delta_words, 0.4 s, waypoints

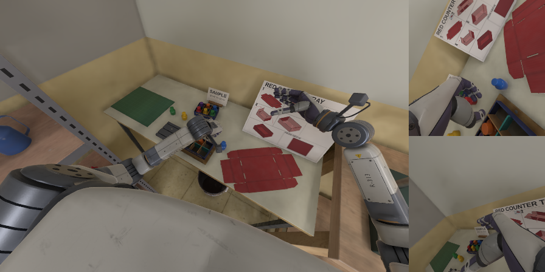R 259 328 388, -89 29 36, 36 -8 93, 96, tips 15 -12 123, 21 106 124, 4 106 125, -13 107 122, -28 104 102. L 37 572 407, -17 96 22, -76 1 -65, 26, tips 15 -26 124, 24 -67 125, 6 -67 125, -10 -41 62, -22 -40 56. Base. Camera 673, 0 81 58, 100 0 0

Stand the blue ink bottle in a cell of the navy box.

R right 0 tipaway 0 L right 66 down 11 near 9 tipnear 1 open 1t500500500i500499500m500501500r500500503l501501503 B500500500
